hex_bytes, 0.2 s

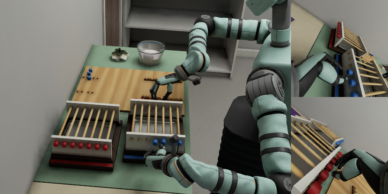R 87 801 1226, -23 96 -18, -97 -24 -2, 14, tips 13 26 105, 20 52 105, 6 53 105. L 68 804 942, 10 22 97, 87 -49 2, 11, tips 13 -23 104, 13 -57 106, 5 -36 62. Base. Camera 890, 2 54 84, 100 -4 0

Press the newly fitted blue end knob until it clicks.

800800800800800800D188008008008008008008008008008078167EB8656D492ADC4800800800800800800800800800800800800
